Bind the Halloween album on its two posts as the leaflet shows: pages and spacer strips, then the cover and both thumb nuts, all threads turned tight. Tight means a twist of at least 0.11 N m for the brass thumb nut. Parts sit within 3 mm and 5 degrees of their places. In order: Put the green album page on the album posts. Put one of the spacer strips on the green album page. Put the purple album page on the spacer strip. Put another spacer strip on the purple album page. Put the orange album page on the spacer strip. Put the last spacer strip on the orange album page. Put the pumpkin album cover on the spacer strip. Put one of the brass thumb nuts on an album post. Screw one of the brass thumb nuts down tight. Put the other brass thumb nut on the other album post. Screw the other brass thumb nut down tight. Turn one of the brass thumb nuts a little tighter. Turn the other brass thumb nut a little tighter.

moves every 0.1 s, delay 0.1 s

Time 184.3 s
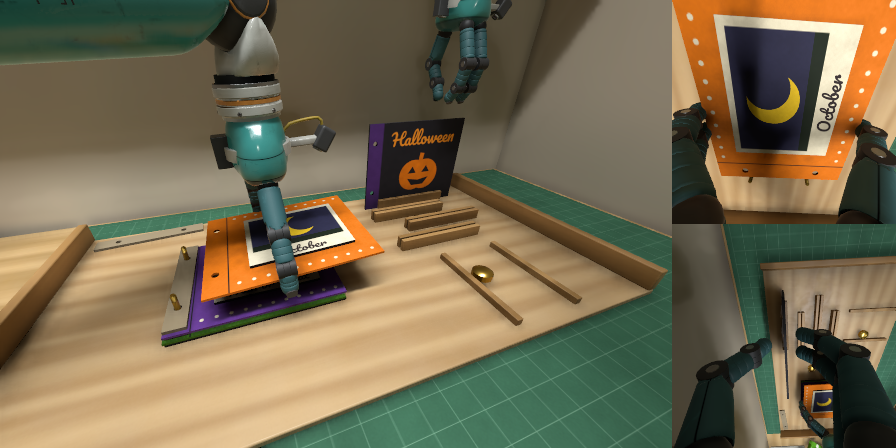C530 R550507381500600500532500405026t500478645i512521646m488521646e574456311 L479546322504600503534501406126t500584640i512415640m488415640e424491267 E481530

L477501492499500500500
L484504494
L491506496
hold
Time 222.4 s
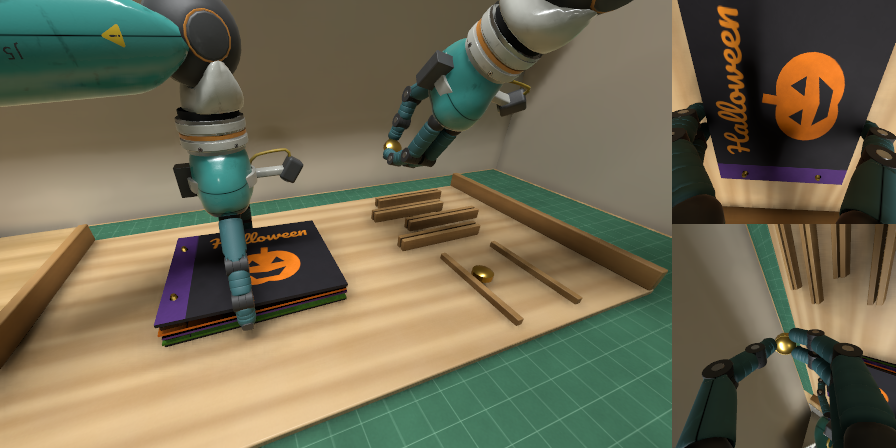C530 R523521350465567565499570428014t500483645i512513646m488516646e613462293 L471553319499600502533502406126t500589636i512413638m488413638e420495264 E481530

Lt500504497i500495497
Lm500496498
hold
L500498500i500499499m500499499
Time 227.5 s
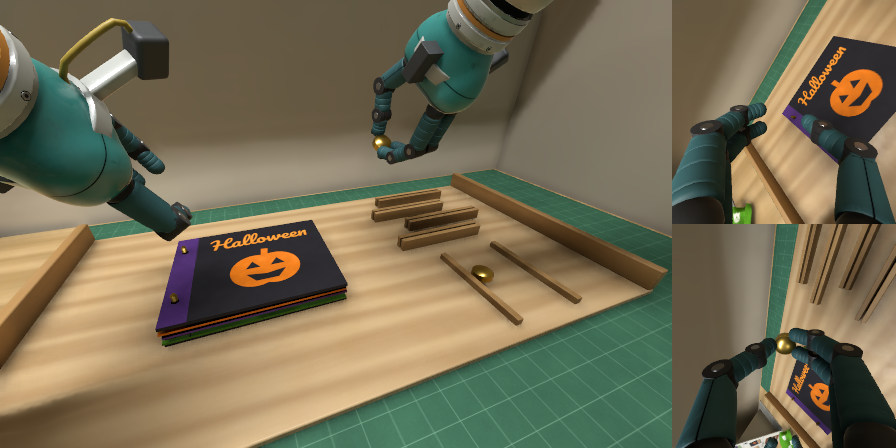C530 R517517344468574559552566445014t500483645i512513646m488516646e606454298 L461526313488563577573558464038t500528646i512473647m488473647e398502246 E481530

R489494491504479482500 L526507505507476490500e534465546
R487494489505475480500 L531509505508474488500e549480542
R484492487505470477500 L537511505511470486500e564492538
R484494487505469477500 L539512505514470486500e568500528
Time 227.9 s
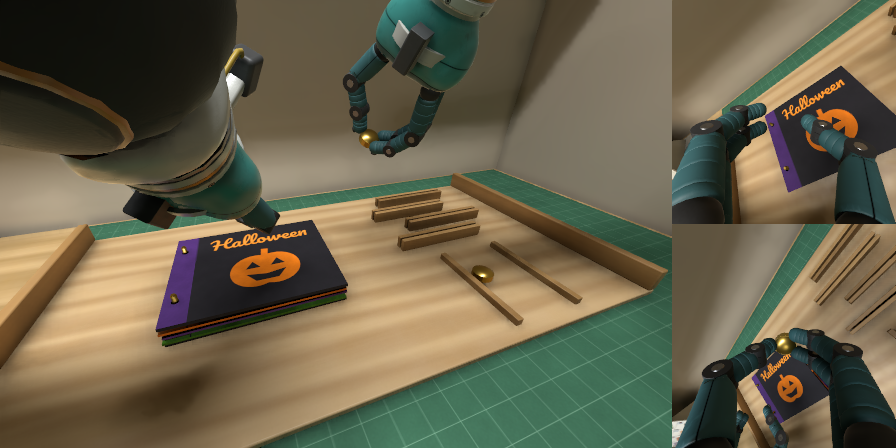C530 R511515339471580553585546475014t500483645i512513646m488516646e599448301 L474530315468556576589546504038t500528646i512473647m488473647e419492265 E481530

R484494489505468478500t500519492m500483493 L539511505515471487500e570493523
R485497489504468479500 L538512505517473488500e573476520
R483498489504466478500t500520491i500488495 L540512506520472487500e581472513
R482499489504465479500t500522490i500486495m500481492 L537510506521474488500e576484501
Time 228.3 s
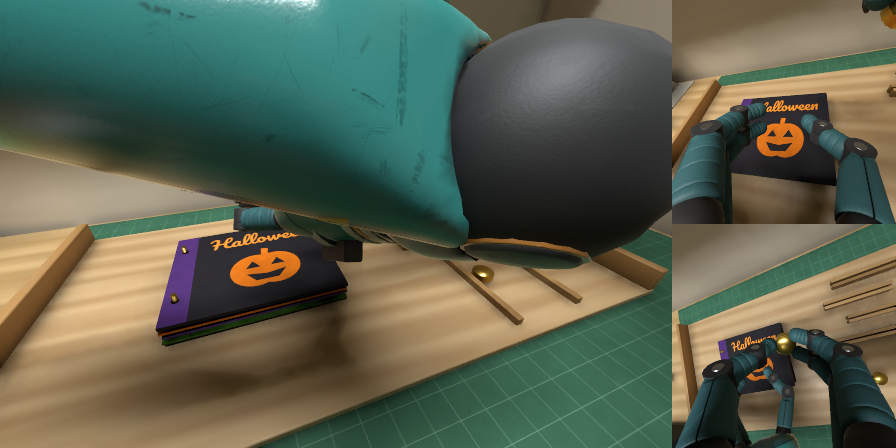C530 R504513334476586545596515523014t500484645i512513646m488516646e589442304 L491534317445544571583521551038t500528646i512473647m488473647e452485273 E481530

R482502489503463479500t500519491i500488495m500483493 L532509504518479489500e563498492
R481503489502462480500t500521489i500485493m500483493 L522506503513486492500e542503490
R481503490502462482500t500512494i500488495m500490496 L509502502506494497500e519501495
R480507489501462483500t500490507i500506505m500507505
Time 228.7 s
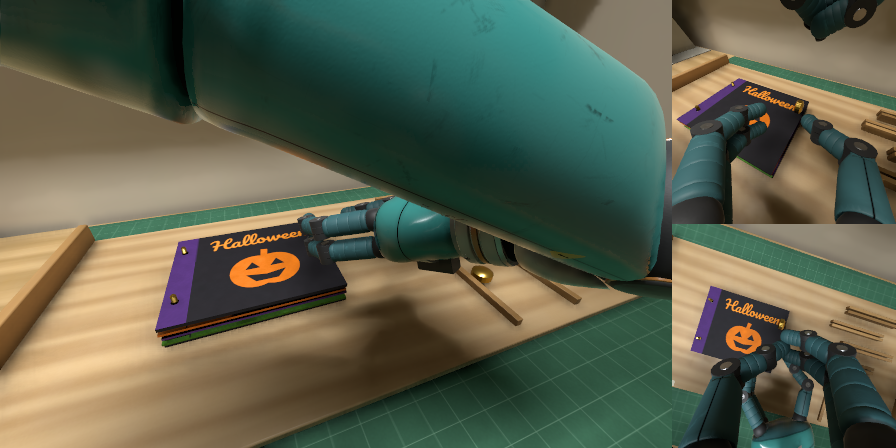C530 R495514329480591535568487572000t500498639i512504642m488504642e577439306 L501537318434537565571500571038t500528646i512473647m488473647e472485269 E481530

R487505493501475489500t500492507i500504505m500504505
Rt500495505i500501503m500502504
Rt500501502i500497501m500498501
R501500500500500500500t500502499i500497499m500498499
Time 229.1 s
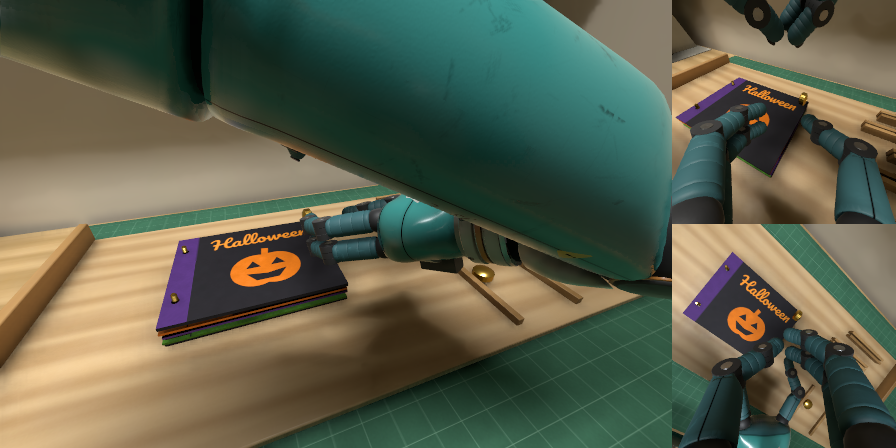C530 R492515327482593532549480585000t500492645i512506647m488507647e573439307 L501537318434537566571500571038t500528646i512473647m488473647e472484269 E481530

Rt500513493i500489495m500489495
R499500500t500522487i500483491m500482491
R499502502499502500500t500518490i500486493m500486493
R499505505496506500500t500501497i500501498m500501498
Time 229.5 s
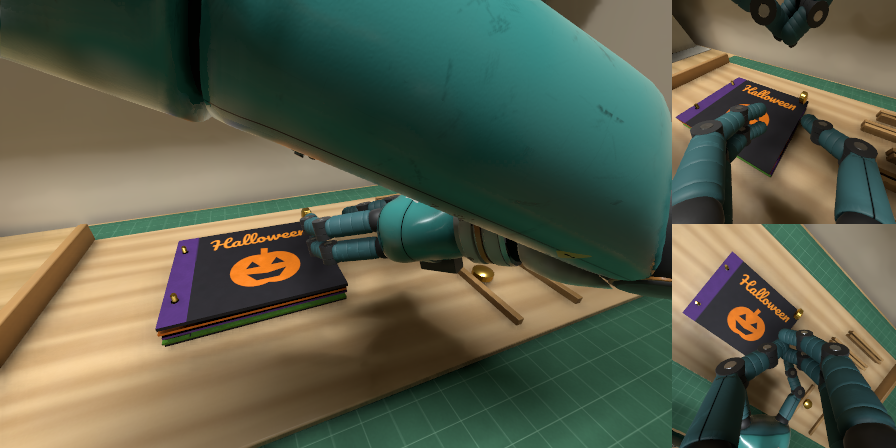C530 R492516328483593532550480584000t500498643i512502645m488502645e572439307 L501537318434537566571501571038t500528646i512473647m488473647e472484269 E481530

R499510509493511501500t500481502i500516501m500517502
R498514513491515501500t500476503i500523502m500523503
R497516515490518500500t500477503i500522502m500522502
R497516515490518499500t500488501i500513501m500512501
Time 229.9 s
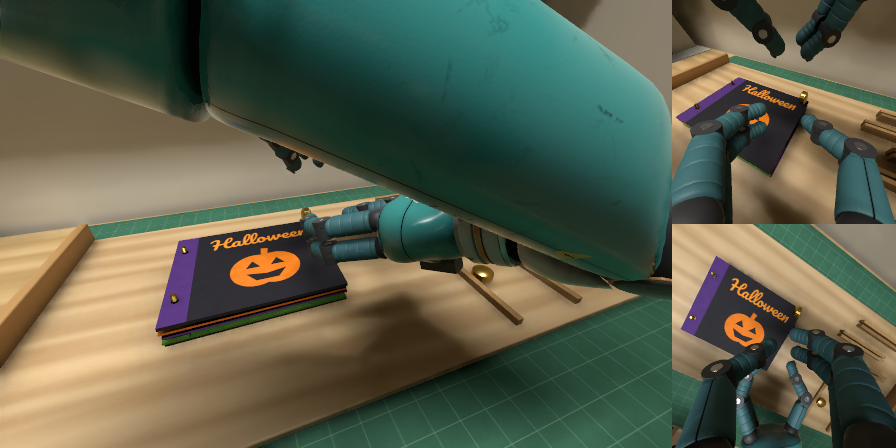C530 R491521333488597523567491574028t500477645i512521646m488522647e569444309 L501537319434537566571501571038t500528646i512473647m488473647e472484270 E481530

R498516515490518498500m500505500
R498517515490519498500
R498517515491519498500
R497516516492519497500
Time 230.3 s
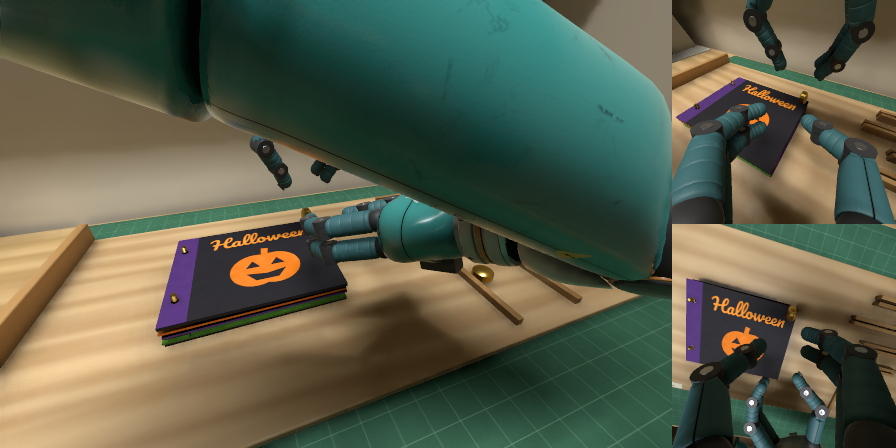C530 R491529339495599510585499552038t500472645i512527647m488526647e561451311 L501537318434537566571501571038t500528646i512473647m488473647e472484270 E481530

R497515514492517497500
R498513511494514497500
R499509508496510498500
hold
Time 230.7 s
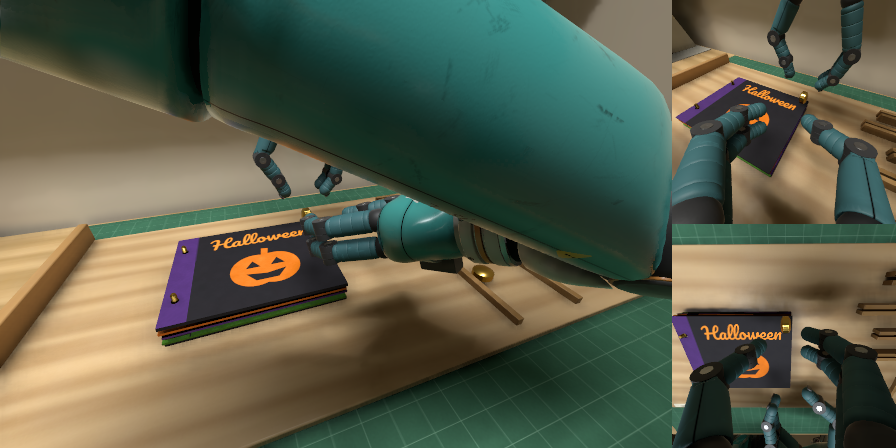C530 R490534344500600500594500533038t500472645i512527647m488527647e554457311 L501537318434537566571501571038t500528646i512473647m488473647e472484269 E481530

hold
R500500500
hold
L500500500
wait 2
